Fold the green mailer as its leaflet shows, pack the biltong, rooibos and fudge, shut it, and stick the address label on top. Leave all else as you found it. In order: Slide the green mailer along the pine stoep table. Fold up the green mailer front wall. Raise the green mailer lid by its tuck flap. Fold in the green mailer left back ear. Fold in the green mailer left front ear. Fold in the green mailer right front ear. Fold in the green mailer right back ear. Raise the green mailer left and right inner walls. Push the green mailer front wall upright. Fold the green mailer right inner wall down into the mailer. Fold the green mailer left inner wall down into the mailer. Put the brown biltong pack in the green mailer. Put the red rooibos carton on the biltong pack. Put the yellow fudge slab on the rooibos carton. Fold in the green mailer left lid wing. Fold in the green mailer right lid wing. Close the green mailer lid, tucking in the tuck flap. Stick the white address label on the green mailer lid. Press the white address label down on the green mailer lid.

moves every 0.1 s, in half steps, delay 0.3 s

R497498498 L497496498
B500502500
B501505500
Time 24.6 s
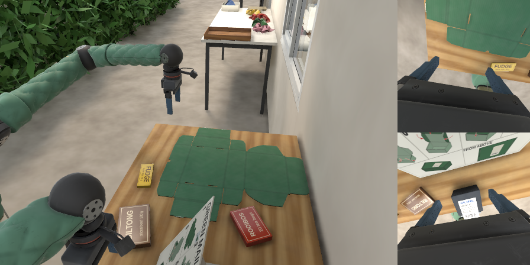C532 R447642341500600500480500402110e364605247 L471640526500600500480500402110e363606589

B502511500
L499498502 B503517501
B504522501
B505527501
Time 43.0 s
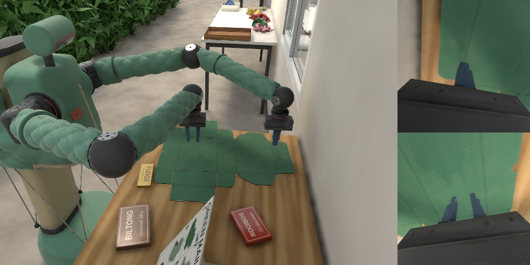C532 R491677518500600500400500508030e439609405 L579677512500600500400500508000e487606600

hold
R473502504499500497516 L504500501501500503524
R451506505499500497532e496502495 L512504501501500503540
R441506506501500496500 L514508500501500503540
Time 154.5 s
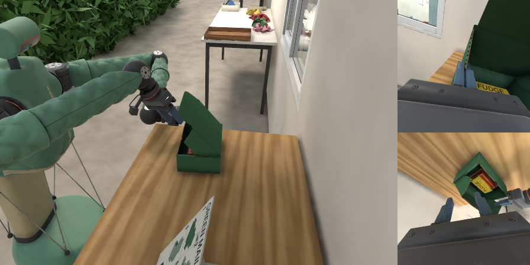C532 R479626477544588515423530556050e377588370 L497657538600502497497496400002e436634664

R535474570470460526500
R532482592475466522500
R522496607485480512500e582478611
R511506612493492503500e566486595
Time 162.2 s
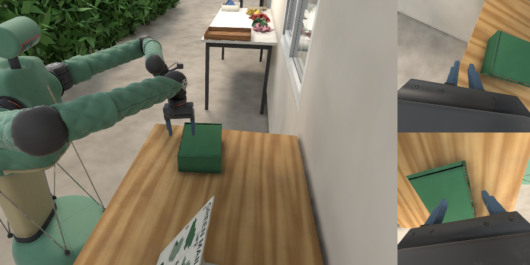C532 R481655497509600499401509507080e405585394 L481653569559581499501498400021e416619690

hold
hold
L500496500
hold
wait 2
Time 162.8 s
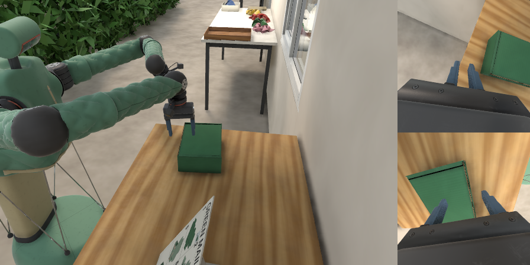C532 R481655497509600499401509507080e405585394 L481653569559581499501498400021e416619690

B499501497
B497503487
B494505472
B491508458
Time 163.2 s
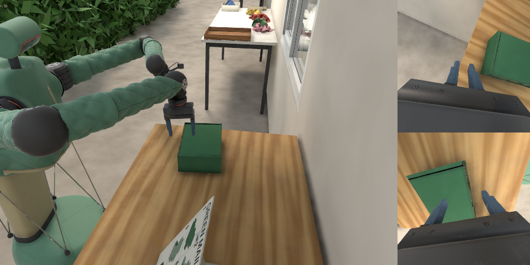C532 R481655497509600499401509508080e404585394 L482653568559581498501498400021e417619690

L495496497 B488511448
B486513438
B484514430
B484514428
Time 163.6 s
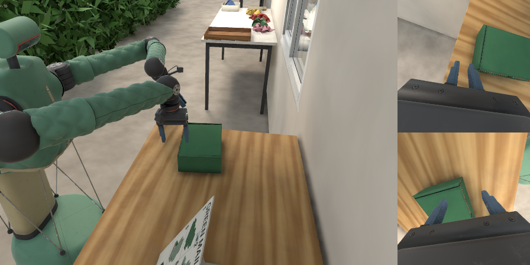C532 R471655480509600498402509519080e383585386 L480653550558581492489498401021e430619679

B484514428
B484514430
B485513435
B488511444
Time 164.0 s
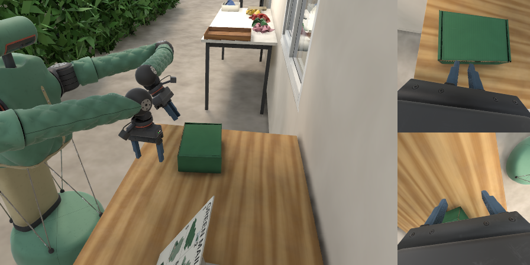C532 R448655451508600496408509539080e343585378 L472653518555581480469498405021e450619654

B490509456
B493506470
B497503484
hold
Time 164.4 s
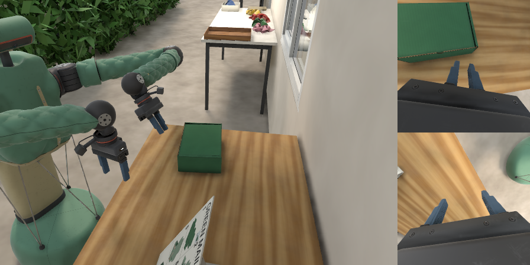C532 R427655432507600495416509554080e311585378 L461653495551581471453498412021e462619633

hold
hold
hold
hold
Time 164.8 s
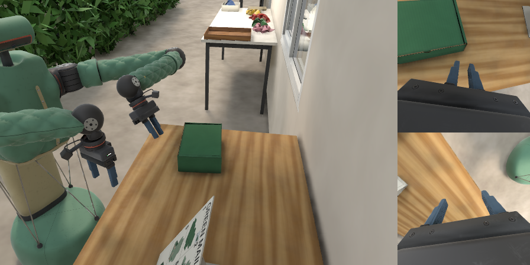C532 R423656429507600495418509556080e305585378 L459653491550581470451498413021e464619629

hold
hold
R480506455494494484491 L519468532
R460512410488488468482 L539438567
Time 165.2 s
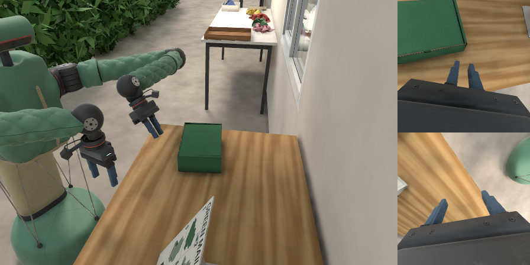C532 R423655429507600495418509556080e305585378 L459653491550581469451498413021e464619629

R445512388485484461500e368554449 L546422582
R448510392485484461492e370554460 L544424578
R452512393485484461500e370564467 L548428579
R455514392485484461491e365570474 L550430580
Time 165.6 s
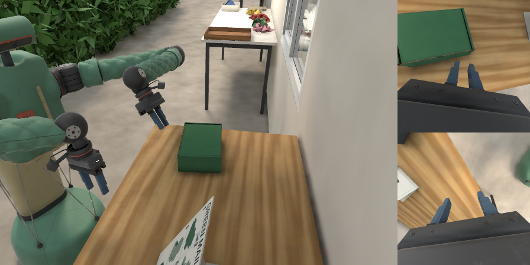C532 R416658415526596489417528549062e286592371 L466643502550581469451497413021e460617642

R455514395487484462500e373574484 L548430576
R453512395485486461492e372576493 L548428579
R451510394485486461500e374576501 L549428581
R450508396485484461491e384570511 L545432576
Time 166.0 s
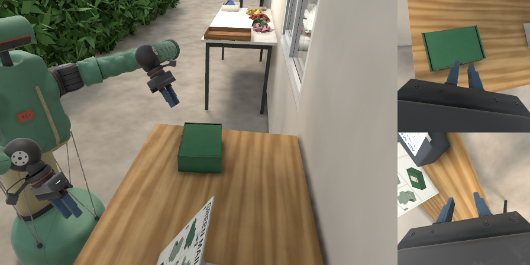C532 R406661392553583484424555534045e256606366 L477628519550581469451497413021e453615657

R450508396485484461500 L528456548
R453510398485484461493 L510484517
R473516404488486465500
R491522417489490471500
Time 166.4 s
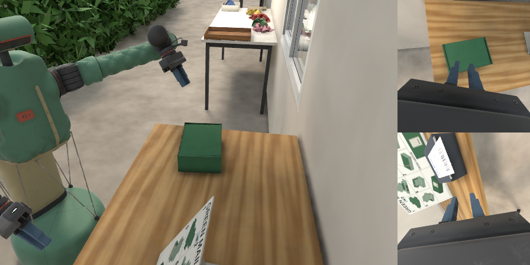C532 R395663369576562483440578519028e227621369 L486615533550581469451497413021e448614668

R500514450492494483500
R501500488497498493500
hold
R498496503
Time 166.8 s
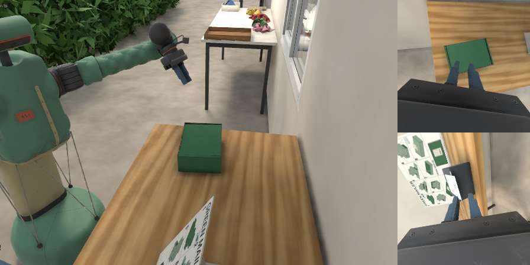C532 R392668352588545485456590507021e218629372 L486615533550581470451498413021e448614668

hold
hold
R502498504 L499500502
R502498504 L501500503
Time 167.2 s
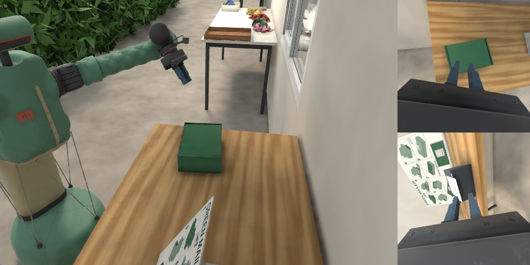C532 R391667352589544485457590507021e217629372 L486615533550581470451498413021e448614667

hold
hold
hold
R532500500
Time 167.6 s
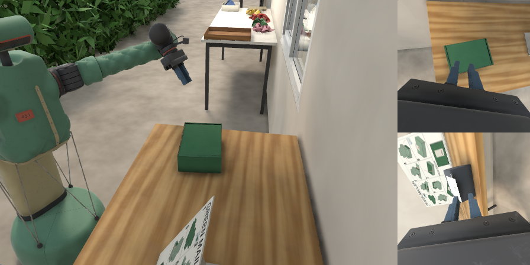C532 R392667352589544485457590507021e218629372 L486615533550581470451498413021e448614667

R562502498500502500500e576476477
R564500498
R547496495
R528496497
R520492499
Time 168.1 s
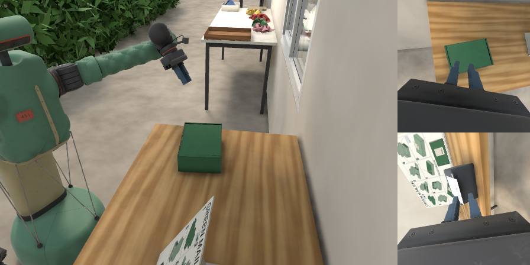C532 R400668351589544485457590508021e228625368 L486615533550581470451498413021e448614667

R509494501
hold
hold
R499496502500500500478
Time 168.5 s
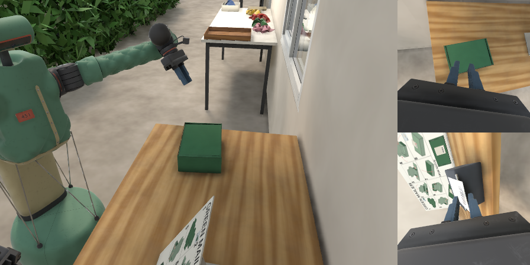C532 R406668350589544485457590508021e233625367 L486615533550581470451498413021e448614668

hold
hold
hold
hold
